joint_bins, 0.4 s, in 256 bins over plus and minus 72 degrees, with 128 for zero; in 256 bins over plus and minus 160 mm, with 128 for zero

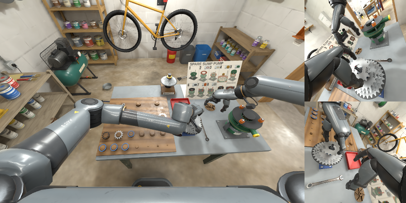R joints 58 100 -78 112 123 -36 -46, 504 -358 207, 0 -1 -100, 61 80 -1, 50, tips 16 1 124, 28 91 125, 6 44 75, -13 40 66. L joints 63 16 -87 99 20 -53 65, 450 -234 167, 11 -12 -99, -63 76 -16, 44, tips 17 -6 122, 28 -90 121, 6 -45 63, -14 -43 57. Torso joints 797. Base. Head 0 50. Camera 127 -1 706, 64 0 -77, 0 -100 0

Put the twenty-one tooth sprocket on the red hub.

128 128 128 128 128 128 128 132 128 128 128 128 128 128 128 128 128 128 128 128 127 128 128 127 131 129 127 78 128 128 128 128 128 128 128 128 128 128 128 128 128 128 128 128 128 128
